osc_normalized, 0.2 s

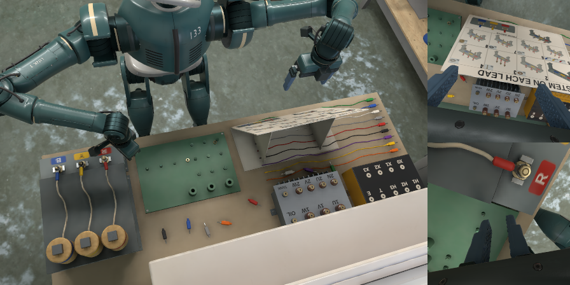R 340 -209 928, 0 0 -100, -83 -56 0, 22. L 330 349 1182, 0 0 -100, 0 100 0, 110. Base. Camera 763 -142 1987, -35 20 -92, 25 96 11

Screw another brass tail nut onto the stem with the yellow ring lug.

[0.025, 0.212, -0.060, 0.006, -0.003, 0.633, 0.59, 0.000, 0.000, 0.000, 0.000, 0.000, 0.000, -1.00, 0.000, 0.000, 0.000]
